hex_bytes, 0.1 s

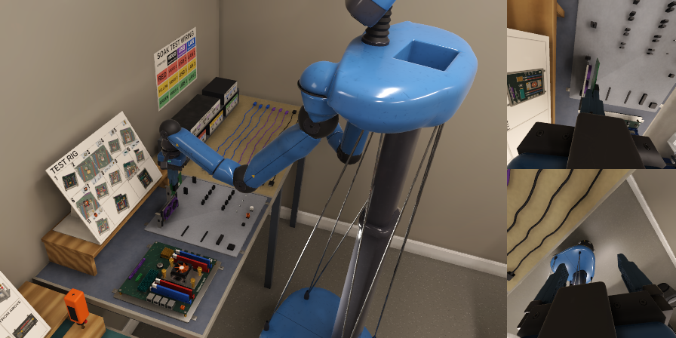R 323 1082 1772, 0 100 0, 77 0 64, 94. L -253 1011 1330, -1 100 1, 95 1 -32, 0. Base. Camera 1178, 3 58 82, 100 -5 0

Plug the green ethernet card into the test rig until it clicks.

8008008008008008000006AD82A81180A7F8801FFF800800800
